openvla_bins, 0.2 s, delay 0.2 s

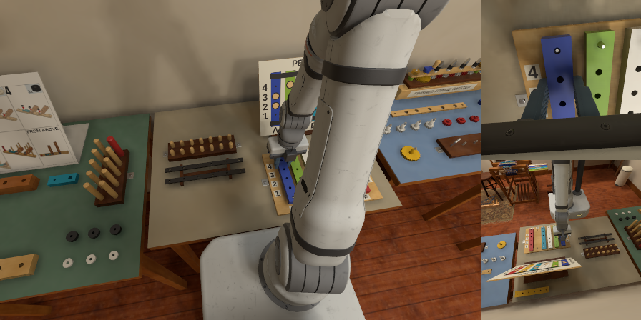R 138 11 768, 0 55 83, 99 -14 9, 29. Base. Camera 675, 0 -55 -83

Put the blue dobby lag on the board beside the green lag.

128 131 132 128 128 128 41 128 128 128
